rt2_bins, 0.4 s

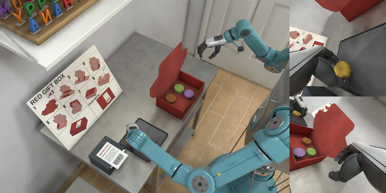R 482 -190 172, 18 10 -98, 85 48 21, 36, tips 15 21 124, 21 72 125, 4 72 126. L 573 352 24, 13 9 -99, -70 72 -2, 49, tips 15 -12 124, 21 -76 125, 4 -75 125. Base. Camera 204 801 1116, 33 -50 -80, -83 -55 0

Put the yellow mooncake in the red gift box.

0 128 128 128 128 128 128 161 128 128 128 128 128 128 128 128 128 124 119 171 128 128 128 168 128 128 128 129 129 128 129 130 128 128 128 128
